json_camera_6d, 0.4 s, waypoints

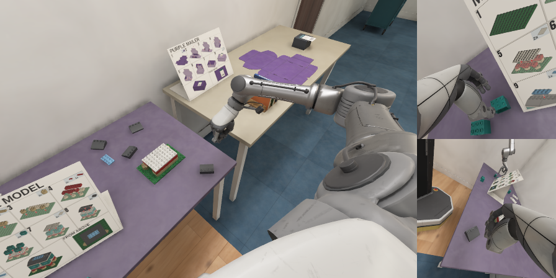R 55 2 814, 0 66 75, -84 40 -36, 0, tips 25 66 94, 24 59 110, 6 44 69, -10 40 64. L -723 464 496, 1 66 75, 77 48 -43, 43, tips 14 -21 134, 25 -80 135, 7 -81 136, -11 -43 72. Base. Camera 778, 0 -66 -75
{"right": {"position": [0.055, 0.002, 0.814], "rotation": [0.540, 0.635, -0.553, -0.842, 0.405, -0.358], "gripper": 0.000, "thumb": [0.025, 0.066, 0.094], "index": [0.024, 0.059, 0.110], "middle": [0.006, 0.044, 0.069], "ring": [-0.010, 0.040, 0.064]}, "left": {"position": [-0.723, 0.464, 0.496], "rotation": [0.639, -0.580, 0.505, 0.769, 0.476, -0.426], "gripper": 0.043, "thumb": [0.014, -0.021, 0.134], "index": [0.025, -0.080, 0.135], "middle": [0.007, -0.081, 0.136], "ring": [-0.011, -0.043, 0.072]}, "base": [0.000, 0.000, 0.000]}

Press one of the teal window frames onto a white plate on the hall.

{"right": {"position": [0.055, 0.002, 0.814], "rotation": [0.540, 0.635, -0.552, -0.841, 0.404, -0.359], "gripper": 0.000, "thumb": [0.024, 0.064, 0.104], "index": [0.023, 0.051, 0.075], "middle": [0.006, 0.044, 0.069], "ring": [-0.010, 0.040, 0.063]}, "left": {"position": [-0.723, 0.479, 0.516], "rotation": [0.720, -0.525, 0.454, 0.694, 0.542, -0.474], "gripper": 0.043, "thumb": [0.013, -0.021, 0.134], "index": [0.025, -0.080, 0.135], "middle": [0.007, -0.081, 0.136], "ring": [-0.010, -0.043, 0.072]}, "base": [0.000, 0.000, 0.000]}
